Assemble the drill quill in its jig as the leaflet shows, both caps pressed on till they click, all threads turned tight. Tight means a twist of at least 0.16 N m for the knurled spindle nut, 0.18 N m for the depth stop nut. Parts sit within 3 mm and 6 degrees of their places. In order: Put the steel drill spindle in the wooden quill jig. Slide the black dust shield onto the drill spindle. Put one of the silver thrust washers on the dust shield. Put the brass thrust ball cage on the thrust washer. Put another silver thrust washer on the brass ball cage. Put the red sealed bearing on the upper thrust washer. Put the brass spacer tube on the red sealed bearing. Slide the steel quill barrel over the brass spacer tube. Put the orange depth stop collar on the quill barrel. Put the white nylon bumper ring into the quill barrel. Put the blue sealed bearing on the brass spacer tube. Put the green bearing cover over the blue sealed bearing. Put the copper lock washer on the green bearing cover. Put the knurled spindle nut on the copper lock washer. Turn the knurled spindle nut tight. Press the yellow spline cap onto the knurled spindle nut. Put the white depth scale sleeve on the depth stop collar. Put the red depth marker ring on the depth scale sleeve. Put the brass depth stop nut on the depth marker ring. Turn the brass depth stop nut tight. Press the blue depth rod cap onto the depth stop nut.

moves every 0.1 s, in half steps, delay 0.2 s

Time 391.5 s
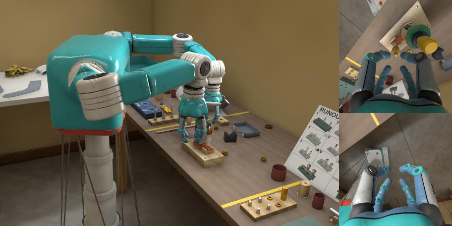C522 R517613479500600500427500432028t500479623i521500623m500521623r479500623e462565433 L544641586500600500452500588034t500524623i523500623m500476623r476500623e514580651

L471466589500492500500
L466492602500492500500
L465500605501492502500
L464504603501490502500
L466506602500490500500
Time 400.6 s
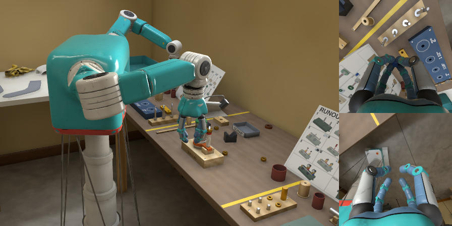C522 R517613479500600500427500432028t500479623i521500623m500521623r479500623e462565433 L507647700500600500416500445008t500510622i511500623m500489623r489500622e442564722

L531478397498524501500
L531478397498522501500
L531478397500522500500
L531476397499522498500e584524467
L531476397499522498500e588518457
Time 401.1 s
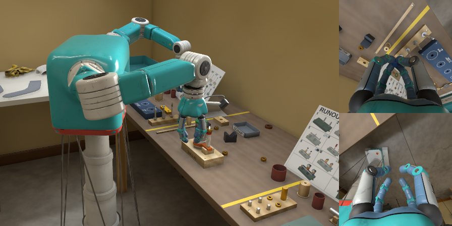C522 R517613479500600500427500432028t500479623i521500623m500521623r479500623e462565433 L516641672500600500407500464008t500510622i511500623m500489623r489500622e459572720

L530478399500524500500
L530478399500524500500
L530478399498522501500
L531476397500522500500
L531478397500522500500
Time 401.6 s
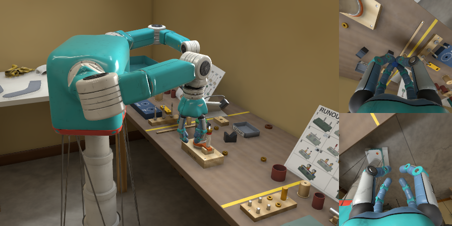C522 R517613479500600500427500432028t500479623i521500623m500521623r479500623e462566433 L525636645500600500401500485008t500510622i511500623m500489623r489500622e483578708

L531480397499522498500
L531484397499524498500
L531486397500524500500
L529490398500524500500
L530492395500522500500
